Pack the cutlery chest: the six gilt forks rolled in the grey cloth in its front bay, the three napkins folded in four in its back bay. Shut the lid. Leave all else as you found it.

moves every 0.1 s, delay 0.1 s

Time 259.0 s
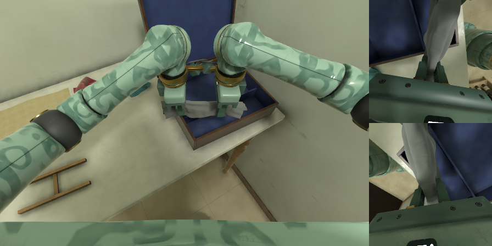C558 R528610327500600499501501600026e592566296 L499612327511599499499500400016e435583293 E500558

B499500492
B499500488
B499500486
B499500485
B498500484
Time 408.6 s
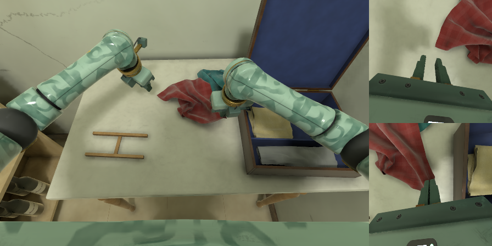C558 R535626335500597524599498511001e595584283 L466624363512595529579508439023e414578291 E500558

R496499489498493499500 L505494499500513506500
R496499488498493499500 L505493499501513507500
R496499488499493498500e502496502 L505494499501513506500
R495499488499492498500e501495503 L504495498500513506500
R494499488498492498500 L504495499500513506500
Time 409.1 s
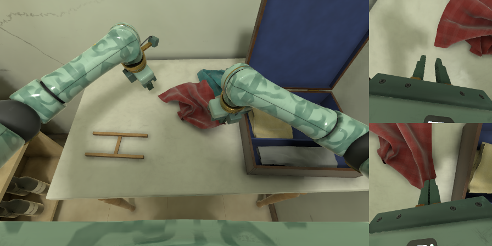C558 R533626328500598522597495525001e596584283 L469621362508596527560517422023e417575294 E500558

R494499488498493499500 L505496499500513506500
R494499488499493499500 L505496499500513506500
R494500488499492498500 L505496499500513506500
R494500488499492498500 L505497499501513506500
R494499489498493499500 L505498499501513506500
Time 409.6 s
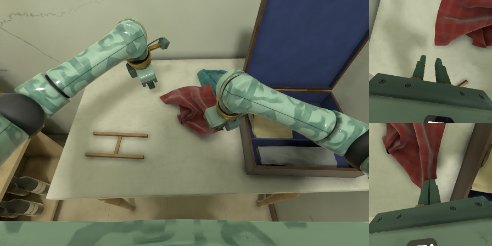C558 R530626322500598519592492539001e595583283 L472619362504597526537522410023e420573296 E500558

R494499488498493498500 L506498498500514506500
R494500488499493498500 L507498498500514506500
R493500488499494499500 L507499499500513505500
R492500488499496500500 L506500499500513504500
R492501489500496500500 L507500499500514504500
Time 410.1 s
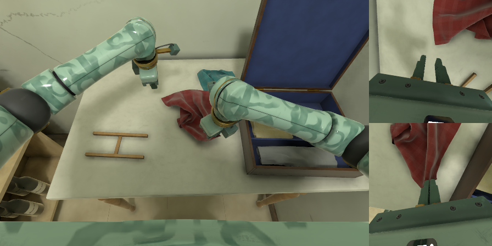C558 R526626316500599517586491551001e594583284 L475618362500597526510526404023e423571298 E500558

R491502488499495499500 L507499498500514504500
R491502487499496499500 L508499498500514503500
R490502488499496499500 L508499498500514503500
R489503488500496499500 L508500498501513504500
R489503489500496500500 L508500498501513504500
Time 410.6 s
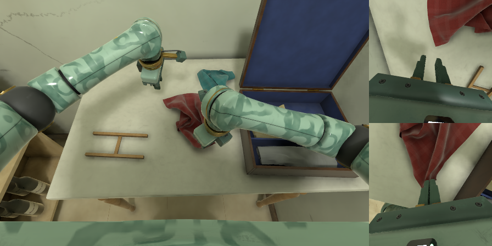C558 R521627310500599516581491557001e591585285 L479618361501597525483525405023e425571299 E500558

R489504488499495500500 L509499498500514504500
R488504488499495499500 L509499498500514504500
R488504488499496499500 L509499498500514504500
R487504488499496500500e489508499 L510499498500514503500
R487505488500496500500e488509498 L510499498500514503500
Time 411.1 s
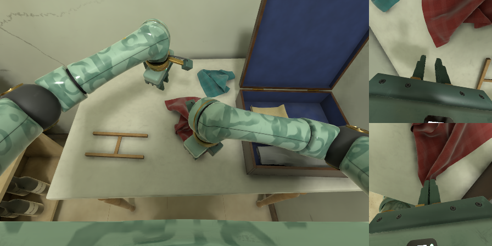C558 R515629303500599515576490564001e585587286 L484618360500597526457523413023e428570300 E500558

R487505488500496499500e488506499 L510500497500513504500
R487505488500496499500 L510500498500513504500
R490503491500497500500 L507500498500510503500
hold
L501499500500501500500
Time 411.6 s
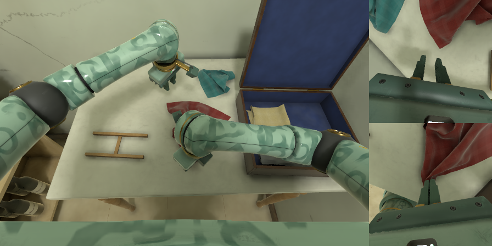C558 R508632298500599515572490569001e579590285 L489618359500597526436520426023e432570301 E500558

L500499500
hold
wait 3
L499499499
hold
hold
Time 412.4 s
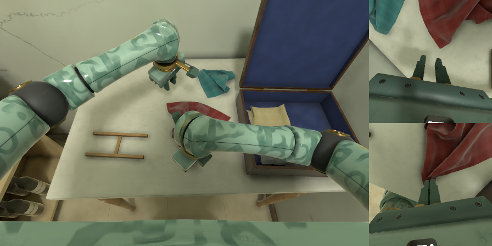C558 R508632298500599514572490569001e579590285 L489618359500597526435520426023e432570300 E500558

R500500499500499500523 L500500500500499500500
R500502498 L500502499499495499500
R500503497 L499504498497491498500
L499505498497489497500
R500499498 L499505498497489497500
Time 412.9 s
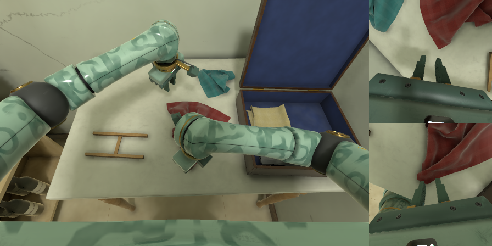C558 R508632297500599514571490570024e579590284 L488619359500597524441519422023e432570300 E500558

R501492499 L499505498496489497500
R503484501 L499505498496489498500
R506480502 L500505498497489498500
R508482503 L500505498497489498500
R510489507498499499500 L499505498497489498500
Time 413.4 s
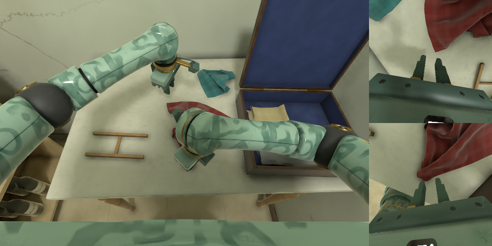C558 R510627297500599515571490570024e581587287 L488622358500598518460516410023e434571300 E500558

R513496511496497499500 L499505499497490499500
R517500517496495500500e514501494 L500505499497491499500
R520501524496495500500e515502493 L501504499498492499500
R523501529496496499500e515499495 L500505498498491499500
R524500532497496499500 L500505498497491499500
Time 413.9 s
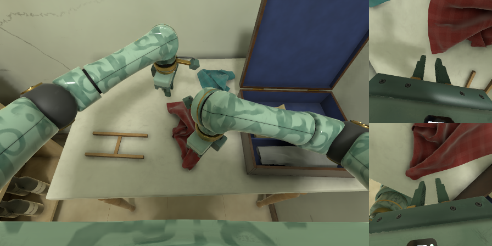C558 R517624305500600509567494574024e587584287 L488625357500599512477512403023e436571300 E500558

R525501534497495500500 L500505499497491499500
R524501535497495500500 L500505499497491499500
R522501532497495500500 L500506499497491499500
R520502530497496500500 L500506499498491499500
R518505528499496499500 L500508499498492499500
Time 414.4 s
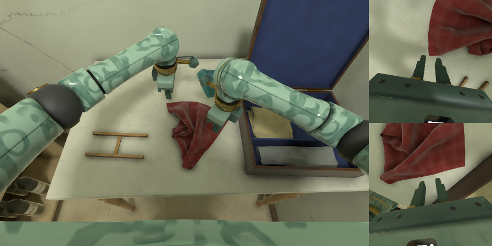C558 R530625323500600501560499580024e592582286 L488628357500600506495506400023e439571300 E500558

R516508525500497499500e496504499 L499509499498493500500
R514513523500497500500 L500511499498494500500
R513517524501497500500 L500512499498494500500
R512520524501497500500 L500513499498494500500
R511520521501497500500 L500514499498494500500
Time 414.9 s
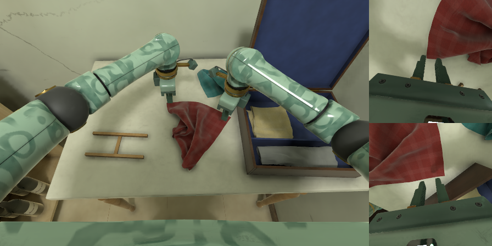C558 R539631337500600499554501584024e590583287 L488634356500600502508502400023e442572300 E500558

R507513512 L500509499
R502504504
hold
hold
hold
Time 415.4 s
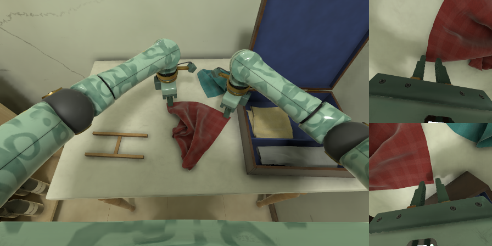C558 R542636343500600500552500585024e588584287 L488637356500600500513500401023e444573299 E500558

hold
R500505499500501500500 L500505499
R500511498500503500500 L500511499500499500500
R499514498500504500500 L500514499
R499513498500503500500 L500512500500499500500
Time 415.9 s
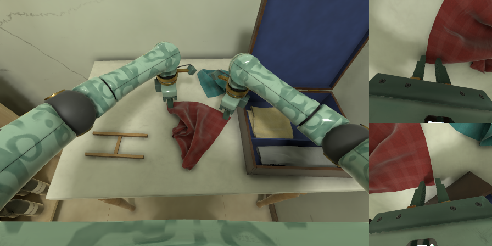C558 R542639343500600500555500584024e587585286 L488641356500600500514500401023e445574299 E500558

L500507500500499500500
R500502499
R501501500 L500501499
hold
hold
R501501500500501499496 L500501500500500500496
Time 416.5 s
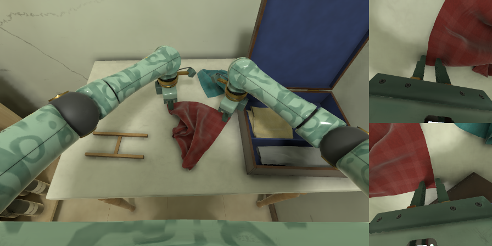C558 R542642343500600500556500583024e587586285 L488643356500600500515500401023e446575299 E500558

hold
R500501501501500500496 L500501500500500500496
L500501500500500500496
R501501500500500500496 L500501500500500500496
L499501500500500500497
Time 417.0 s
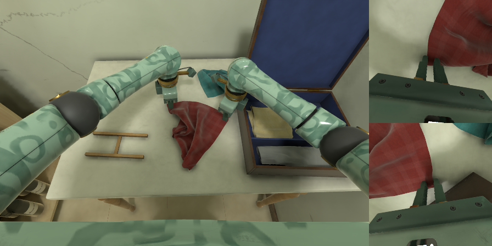C558 R542642343500600500557500583013e586587286 L488643356500600500515500401014e447575299 E500558

hold
hold
R501501500500500500497 L500501500500500500497
R501501499500500500497 L500501500500500500497
R501501499500500499497 L500501499500500500497
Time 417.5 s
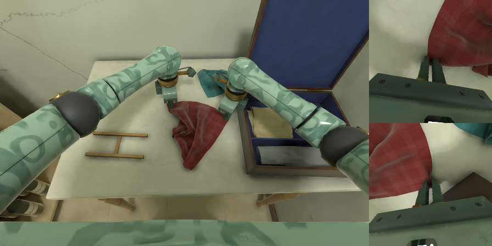C558 R542642343500600500557500582009e586586286 L488643356500600500515500401009e447574299 E500558

hold
R500501500500500500497 L499501499500500500497
hold
L500501500
hold
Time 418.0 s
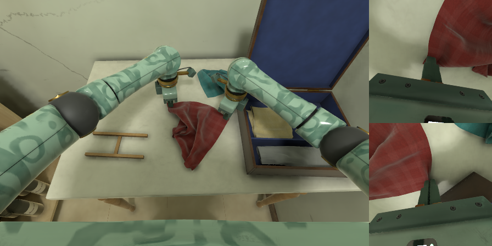C558 R542642343500600500557500582002e586586285 L488643356500600500515500401000e446575299 E500558

hold
R500493500501495500505 L498494497501501500500
R500486500502490500500 L496486493502503500500
R499481500503488499500 L495481491503504500500
R498481498502489500500 L496482491502503500500
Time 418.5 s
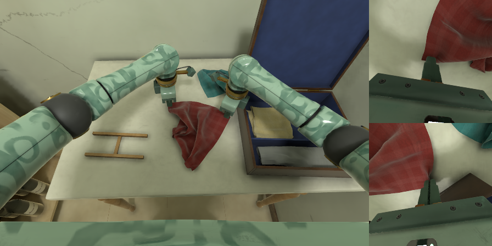C558 R542638342500600502549498587002e588586285 L487639354500600502512502401000e442575298 E500558

R499489499501494500500 L498489495501502500500
R500496500500498500500
hold
hold
hold
hold
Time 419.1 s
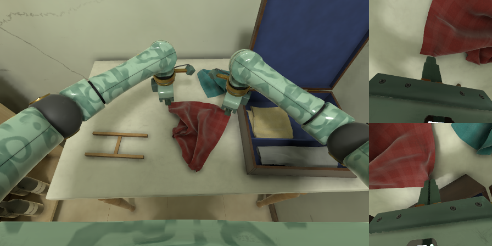C558 R541634342500600503541497591002e589584286 L486635353500600504510504401000e437576298 E500558

L501501502499500500524
L503503504
L504504506499500500500
L504504506499500500500
L504504506498500500500
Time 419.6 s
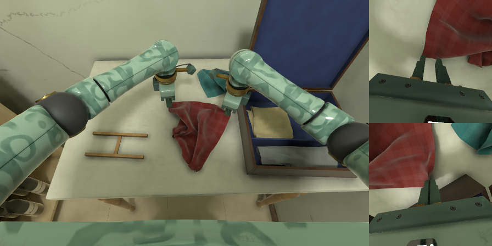C558 R541634342500600503541497591002e589584286 L487637355500600502510502401024e440575298 E500558

L504505505
L503507503
L501509500
L499511499
L499510500
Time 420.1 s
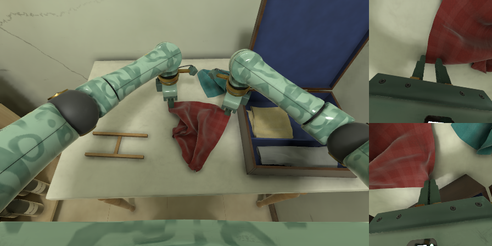C558 R541634342500600503541497591002e589584286 L489641356500600500510500400024e446574299 E500558

L500506500
hold
hold
L500501499500500500496
L500501500
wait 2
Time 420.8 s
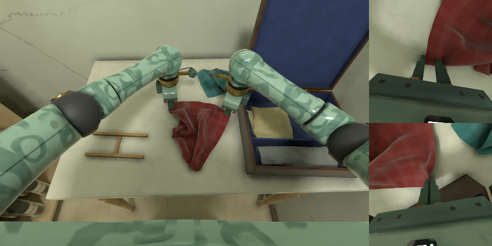C558 R541634342500600503541497591002e589584286 L489643357500600500510500400024e448574299 E500558

hold
L500501500500500500496
hold
L500501500500500500496
hold
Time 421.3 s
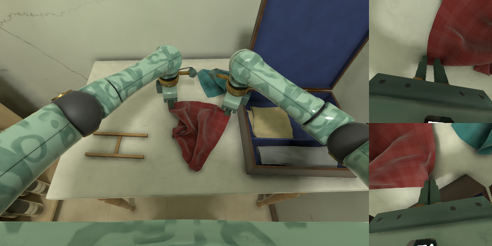C558 R541634342500600503541497591002e589584286 L489643357500600500510500400017e448574299 E500558

hold
L500501499501499500497
L500501499501499500497
L500501498500500500497
hold
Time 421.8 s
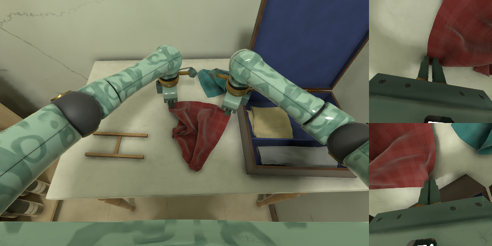C558 R541634342500600503541497591002e589584286 L489643357500600500511500401010e448574299 E500558

L500501499500500500497
hold
L499501500
hold
hold
L497494496501500500500
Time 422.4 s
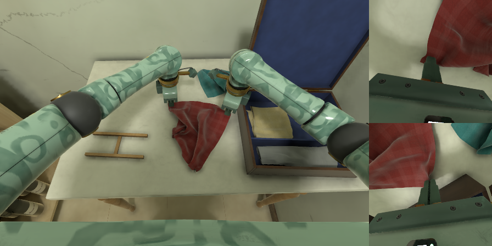C558 R541634342500600503541497591002e589584286 L489643357500600500510500401000e448574299 E500558

L495486492502500500500
L494481490502500500500
L494482490502501500500
L496489494
L499497498500500500500
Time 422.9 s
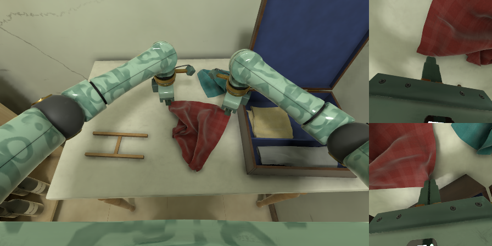C558 R541634342500600503541497591002e589584286 L486636353500600504510504401000e438576298 E500558

hold
L500499500
L500499500500500500530
L502501503499502500500
L504504506498504500500
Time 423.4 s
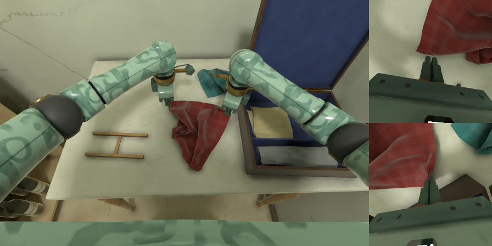C558 R541634342500600503541497591002e589584286 L486636353500600503509503401019e437576298 E500558

L505505508498504500500
L504505508498504500500
L504504507498505500500
L504505506498505500500
L502507504
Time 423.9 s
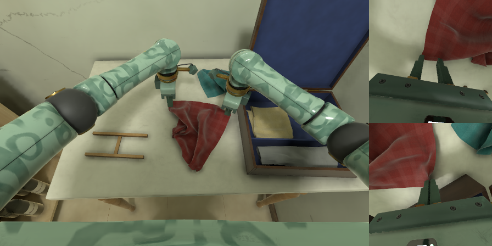C558 R541634342500600503541497591002e589584286 L488638357500600499501499400030e446573299 E500558

L500509501
L499510500
L500510499
hold
hold
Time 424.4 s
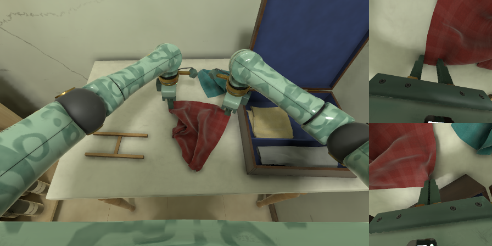C558 R541634342500600503541497591002e589584286 L489643358500600498500498400030e451573299 E500558

L500502500
hold
L500502499
hold
R500500500
L500502499500500500496
hold
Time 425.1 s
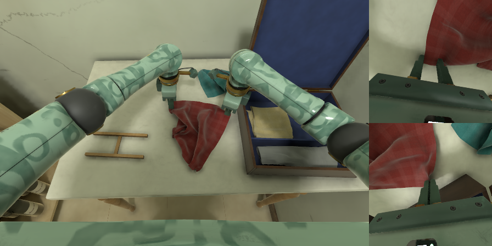C558 R541634342500600503541497591002e589584286 L489643358500600499500499400030e451573299 E500558

L500502499500500500497
hold
hold
L499502498
L499502498500500500496
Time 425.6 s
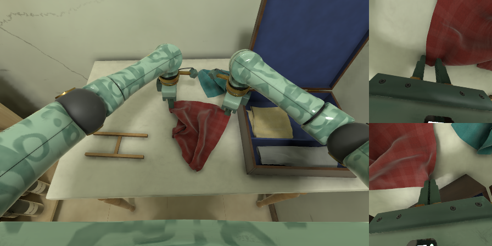C558 R541634342500600503541497591002e589584286 L489643358500600499500499400024e451573299 E500558

hold
L500502499500500500497
hold
hold
hold
L500502498500500500496
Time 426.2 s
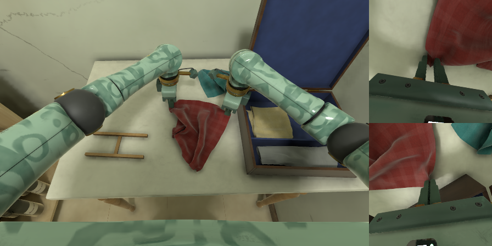C558 R541634342500600503541497591002e589584286 L489643358500600499499499400017e450573299 E500558

hold
hold
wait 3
L499502498
hold
hold
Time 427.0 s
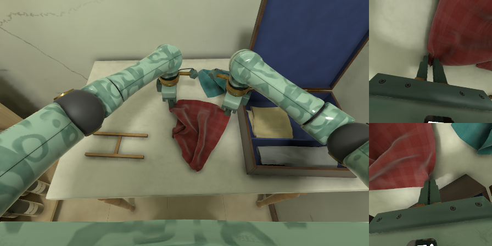C558 R541634342500600503541497591002e589584286 L489643357500600499499499400013e449574299 E500558

hold
L499502499499500500497
L499502498499500500505
L499502498500500501505
L499502499500500501505
L499502499500500500505
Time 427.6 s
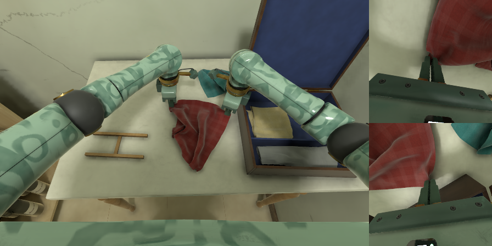C558 R541634342500600503541497591002e589584286 L489643357500600499499499400005e449574299 E500558

L499502500500500500505
L499502500500500500505
hold
hold
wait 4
R500496498501498500500 L497494496502499500500
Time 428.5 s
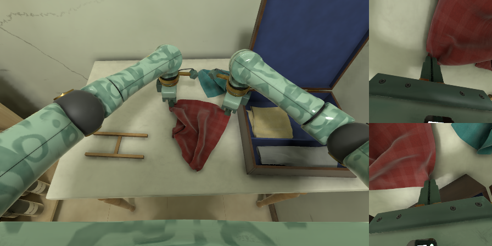C558 R541634342500600504541497591002e589584286 L489643357500600499499499400002e449574299 E500558

R500492497502496500500 L494487492503499500500
R499490496501495500500 L493481489503500500500
R499488495501495499500 L493479488503500500500e473500499
R500487495501495499500 L494478489503500500500e474497499
R500486496502495500500 L494478488503500500500
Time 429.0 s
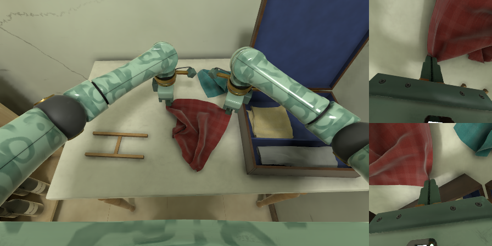C558 R541630341500600506535495593002e591583286 L486636353500600504500504400002e437576298 E500558

R499484496503494500500 L494477488504500500500
R499482496505493499500 L494476487506500500500
R500479496506492498500 L494474485506500500500
R500476496507492498500e507495500 L493473484506500500500
R499474497506492498500 L493472485506500500500
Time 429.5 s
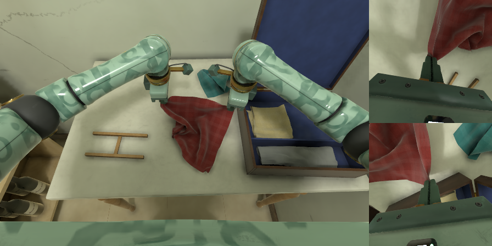C558 R541621339501599513523487596002e596580286 L483623346500599514500514401002e424575297 E500558

R499474497506492498500 L494472485506500500500
R499473497506492498500 L495471487506500500500
R499472497506492499500 L496470488506500500500
R499471499506492499500 L497470492506500501500
R499471500506492498500 L498471496506500501500
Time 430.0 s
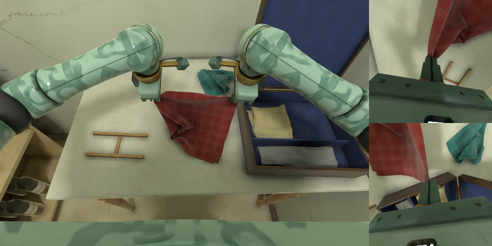C558 R541607337501597526508474596002e599575287 L480608339501597526500526403002e415569296 E500558

R500471502506495499500e503488505 L499470500506500500500
R500471504506498500500e502488506 L499469503506500500500
R500469506506500500500e501484508 L500469505505500500500
R500468508506500499500e500481509 L500468508505500500500
R501469509506500500500e499482508 L500468510506500500500
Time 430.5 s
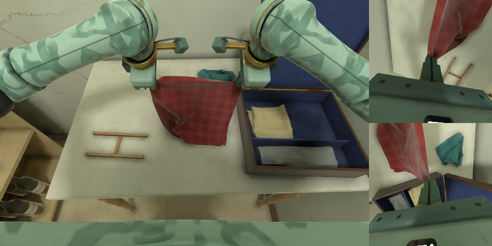C558 R540590339500593536501464593002e601567291 L479592339500593536500536407002e412559299 E500558

R500470510506500500500e499484507 L500470510506500500500
R500473510506500500500e498486507 L500474510506500500500
R500476510505500500500e497489506 L499476510506500500500
R500479510504500500500 L500479509504500500500
R500481509503500500500 L500481509503500500500
